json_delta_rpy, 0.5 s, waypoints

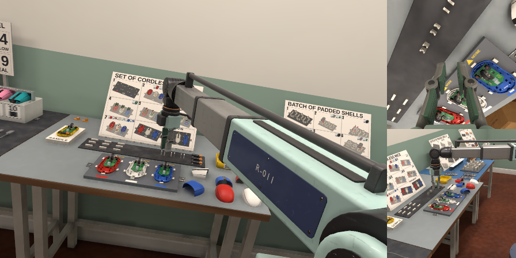R 359 -718 868, 0 0 -100, -62 79 0, 18. Camera 290 207 1275, -2 -94 -33, -99 -3 16

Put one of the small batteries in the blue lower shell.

{"arm": {"position": {"x": -129.0, "y": -56.1, "z": -12.9}, "rotation": {"roll": -0.3, "pitch": 0.2, "yaw": -38.1}}}
